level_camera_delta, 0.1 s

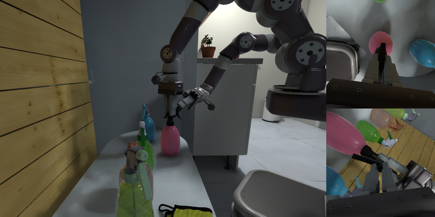R 73 135 665, -68 24 -69, 34 -73 -59, 12. L 29 149 624, 1 100 0, -67 1 74, 15. Camera 786, 0 21 98, 100 0 0

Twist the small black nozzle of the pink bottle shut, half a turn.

R499499501500500501488 L501500499500501500494
